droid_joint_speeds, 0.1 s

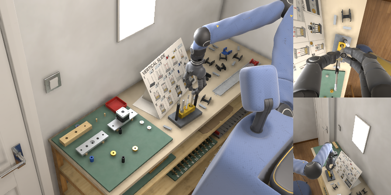R joints 142 54 -138 131 -73 19 -28, 554 -372 1041, -3 -4 -100, -100 -9 4, 7, tips 0 -15 176, 15 14 178, -15 15 178. Torso joints 665. Base. Camera -219 916 2334, 47 -56 -68, -73 -69 6

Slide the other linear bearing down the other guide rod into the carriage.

[-0.05, -0.01, 0.00, 0.00, 0.02, -0.04, 0.02, 1.00, 0.000, 0.000, 0.000, 0.000, 0.000, 0.000, 0.000, 0.000, 0.000, 0.000, 0.000, 0.000, 0.00]
